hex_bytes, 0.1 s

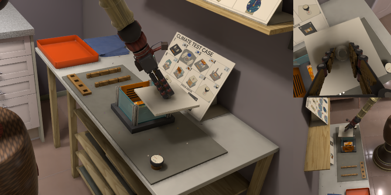R 122 626 1110, 55 83 6, 11 0 -99, 36. Camera 836, 4 52 86, 100 -7 0

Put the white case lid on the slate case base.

77770C7B980B8017E3C5D
